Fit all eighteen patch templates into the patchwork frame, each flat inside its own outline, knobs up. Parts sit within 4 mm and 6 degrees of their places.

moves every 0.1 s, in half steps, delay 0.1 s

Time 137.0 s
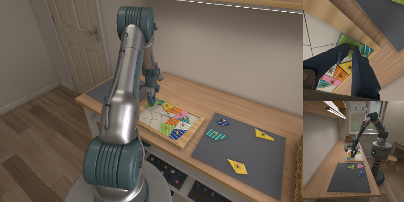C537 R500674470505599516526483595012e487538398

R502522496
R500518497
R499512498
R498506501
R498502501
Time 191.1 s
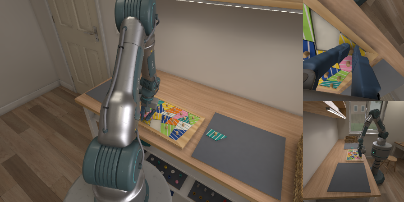C537 R487678436484599503404484523012e489530390

R493506498
R496502498
hold
hold
R499494498
R500484500
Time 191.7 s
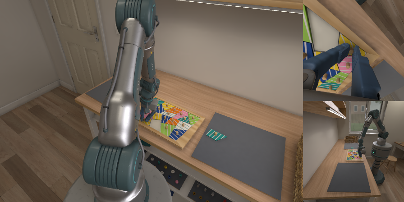C537 R486679436484599503404484523012e488530391

R502476499
R505476496500500497500
R504480495
R500484497
R500490497499500498500
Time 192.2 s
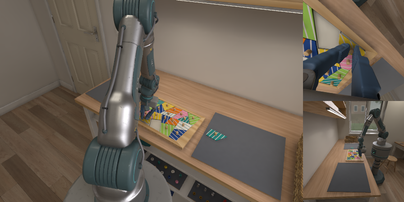C537 R487674436485599504404485523012e488527388

hold
hold
hold
R499510498
R502522499500502500500
R502524499
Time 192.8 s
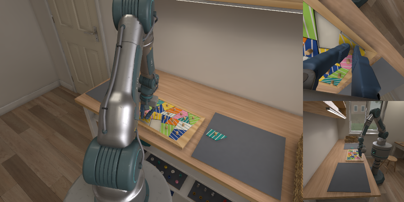C537 R487674436486599503404486523012e487527388

R502516499
R496510498
R493508498
hold
R496504498
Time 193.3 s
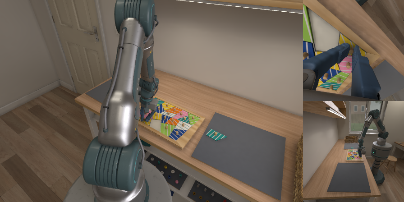C537 R486679437486599503404486524012e487530391

hold
hold
R499494498
R500484497
R503478498
R504476495499500498500
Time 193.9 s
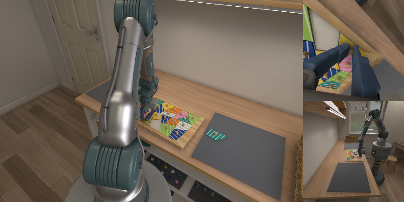C537 R486677437486599503404486524011e487528390

R502480496
R500484497
R500490497
R500494497498500501500
hold
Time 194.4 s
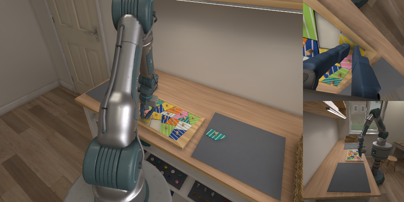C537 R487674436487599502404487524011e487527388

hold
R502510499
R503522498500502500500
R502526496
R500518497
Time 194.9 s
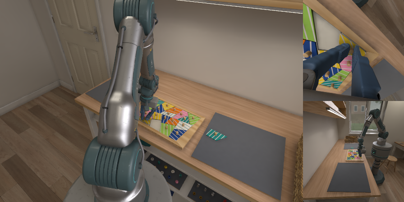C537 R487678436486599501404486525011e488529390

R496510498
R493506500
hold
hold
hold
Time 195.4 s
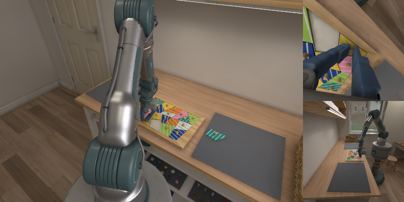C537 R486679436487599502404487525011e487530391

R499498498
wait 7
R500498497500500500506
hold
hold
hold
R499496498
R497490500
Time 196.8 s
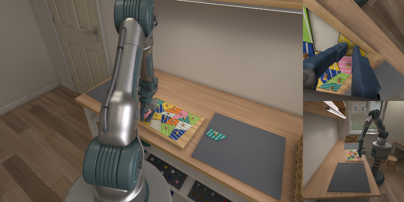C537 R486679436487599501404487525018e487530391

R497482500
R505464496502498499500
R518450491502496499504
R552450483501490502500
R584464475500486503500
